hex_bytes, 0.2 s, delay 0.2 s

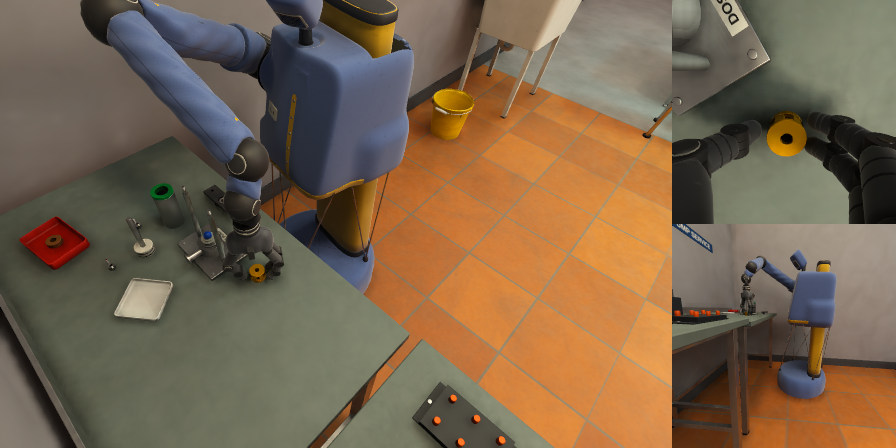R -179 871 582, 0 100 1, 97 0 23, 48, tips 0 -36 177, 15 34 178, -15 34 178. Base. Camera 1697, 3 76 65, 100 -4 0

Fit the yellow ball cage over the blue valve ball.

800800800800800800C808008248008007E58008007E5800800800800
